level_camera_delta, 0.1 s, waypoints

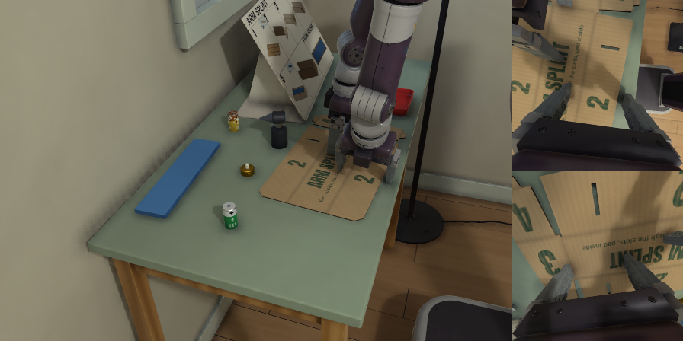R 162 604 961, -8 100 4, -43 0 -90, 93. L 194 598 823, 8 92 39, 90 10 -43, 94. Base. Camera 620, -4 58 81, 100 6 0

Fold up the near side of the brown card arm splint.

R503512500502498498501 L486502505500499500500 B500499500
